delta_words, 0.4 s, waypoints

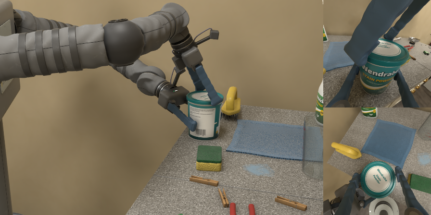R 139 440 1367, 45 88 14, 29 0 -96, 112. L 135 523 1362, 67 29 -69, -72 0 -70, 100. Camera 575, 0 33 94, 100 -1 0

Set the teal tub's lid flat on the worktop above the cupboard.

R up 1 away 1 close 12 L right 1 down 3 close 6
